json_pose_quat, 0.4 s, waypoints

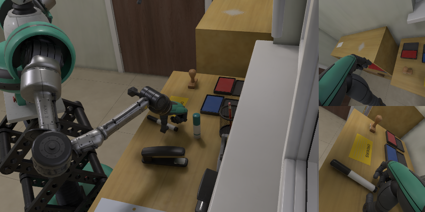R 392 -317 16, -2 2 -100, 89 46 -1, 24, tips 16 20 106, 16 75 108, 6 43 74, -10 40 66, -21 39 59. L 500 -15 375, 0 0 -100, -100 0 0, 96, tips 15 12 123, 21 -106 124, 4 -106 125, -13 -107 122, -28 -104 102. Camera 37 -1143 775, 29 75 -59, 90 -42 -9
{"right": {"position": [0.392, -0.317, 0.016], "rotation": [0.015, -0.520, -0.854, -0.002], "gripper": 0.024, "thumb": [0.016, 0.020, 0.106], "index": [0.016, 0.075, 0.108], "middle": [0.006, 0.043, 0.074], "ring": [-0.010, 0.040, 0.066], "little": [-0.021, 0.039, 0.059]}, "left": {"position": [0.500, -0.015, 0.375], "rotation": [0.001, 0.707, -0.707, -0.001], "gripper": 0.096, "thumb": [0.015, 0.012, 0.123], "index": [0.021, -0.106, 0.124], "middle": [0.004, -0.106, 0.125], "ring": [-0.013, -0.107, 0.122], "little": [-0.028, -0.104, 0.102]}}

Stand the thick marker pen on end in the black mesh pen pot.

{"right": {"position": [0.393, -0.317, 0.009], "rotation": [0.016, -0.523, -0.852, -0.005], "thumb": [0.016, 0.020, 0.107], "middle": [0.006, 0.044, 0.073], "ring": [-0.010, 0.040, 0.065]}, "left": {"position": [0.499, -0.015, 0.375]}}
